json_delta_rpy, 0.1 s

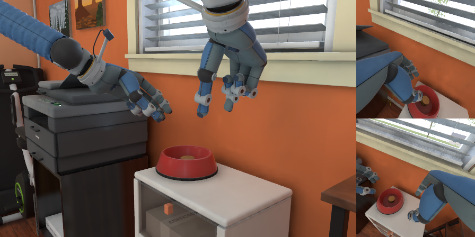R 896 -65 1056, -3 28 -96, 99 11 1, 47, tips 27 24 198, 26 125 200, 11 70 120, -19 64 106. L 903 187 1000, 45 -56 -69, -76 -65 3, 60, tips 27 -32 198, 42 -118 199, 11 -117 199, -18 -65 106. Camera 346 -589 1169, 62 76 -19, 78 -63 0

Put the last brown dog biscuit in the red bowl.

{"right": {"position": {"x": 0.4, "y": 0.4, "z": -0.4}}, "left": {"position": {"x": 0.0, "y": -0.2, "z": -0.6}}}
